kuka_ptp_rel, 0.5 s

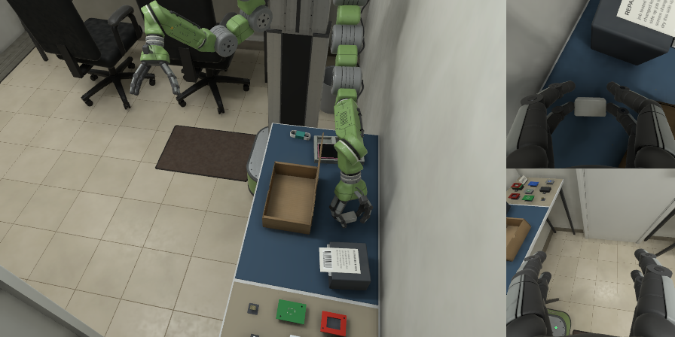R joints 43 -22 82 74 80 -124 99, 516 -398 289, 72 13 -68, 18 -98 0, 126, tips 18 -74 147, 18 74 147, -18 74 147, -18 -74 147. L joints 7 36 23 37 146 89 -95, 736 315 56, 34 18 -92, 47 -88 0, 46, tips 19 31 147, 18 -31 147, -18 -33 147, -18 33 147. Torso joints 693. Base. Camera 1382 196 1091, -59 -18 -79, -24 97 -5

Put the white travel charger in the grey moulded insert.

R: PTP_REL {A1 -0.13, A2 0.17, A3 -0.12, A4 -0.12, A5 -0.17, A6 0.11, A7 -0.03}
L: PTP_REL {A1 0.60, A2 -28.23, A3 20.28, A4 20.75, A5 -4.98, A6 16.40, A7 -14.18}
L: GRIP(46.6)
L: SET_middle({middle_x 0.0, middle_y 1.0, middle_z 0.1})
L: SET_ring({ring_x 0.0, ring_y -2.1, ring_z 0.4})
